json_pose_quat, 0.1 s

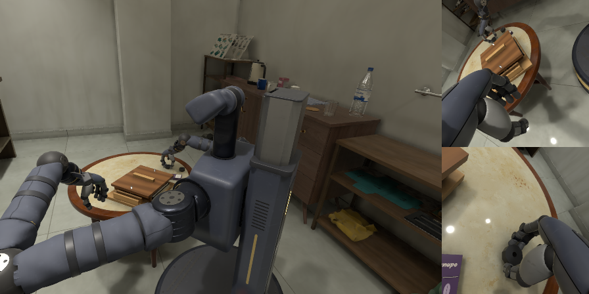R 578 -401 479, -1 0 -100, 100 0 -1, 28, tips 15 25 124, 24 68 125, 6 69 125, -10 41 57, -22 42 51. L 432 183 647, 0 0 -100, -10 99 0, 36, tips 15 -21 124, 21 -72 126, 4 -72 126, -12 -73 122, -28 -75 109. Base. Camera -225 621 1199, 38 -83 -41, -89 -45 9
{"right": {"position": [0.578, -0.401, 0.479], "rotation": [0.003, -0.707, -0.707, 0.002], "gripper": 0.028, "thumb": [0.015, 0.025, 0.124], "index": [0.024, 0.068, 0.125], "middle": [0.006, 0.069, 0.125], "ring": [-0.010, 0.041, 0.057], "little": [-0.022, 0.042, 0.051]}, "left": {"position": [0.432, 0.183, 0.647], "rotation": [0.001, -0.051, 0.999, 0.001], "gripper": 0.036, "thumb": [0.015, -0.021, 0.124], "index": [0.021, -0.072, 0.126], "middle": [0.004, -0.072, 0.126], "ring": [-0.012, -0.073, 0.122], "little": [-0.028, -0.075, 0.109]}, "base": [0.000, 0.000, 0.000]}

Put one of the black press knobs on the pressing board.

{"right": {"position": [0.578, -0.401, 0.483], "gripper": 0.013, "thumb": [0.016, 0.043, 0.119], "index": [0.023, 0.058, 0.122], "middle": [0.006, 0.059, 0.121], "ring": [-0.010, 0.042, 0.056], "little": [-0.021, 0.041, 0.052]}, "left": {"index": [0.021, -0.073, 0.126], "ring": [-0.012, -0.072, 0.122]}}
